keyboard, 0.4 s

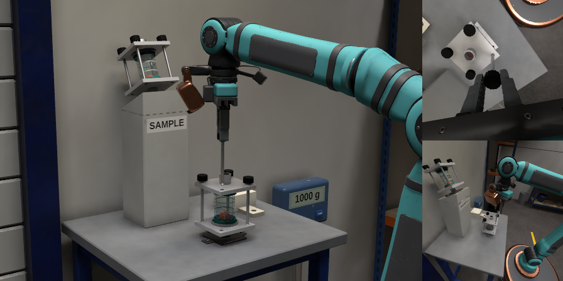R 29 255 1369, 0 100 1, 15 1 -99, 24. Camera 529, 0 19 98, 100 -1 0

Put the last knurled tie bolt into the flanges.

> f16 w1 k1 x24
